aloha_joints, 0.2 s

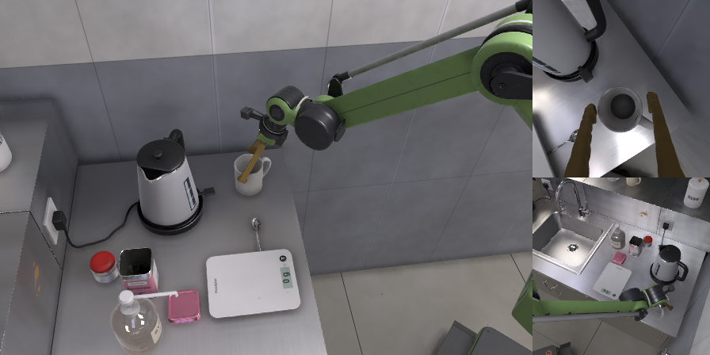R joints 87 56 134 10 69 -23, 135 -932 91, 16 -35 -92, -91 -42 0, 96. Torso joints 387. Camera 875 -326 1145, -53 -39 -76, -61 80 2
[1.517, 0.970, 2.336, 0.167, 1.205, -0.403, 1.00, 0.387]

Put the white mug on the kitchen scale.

[1.516, 0.983, 2.339, 0.166, 1.205, -0.402, 1.00, 0.387]
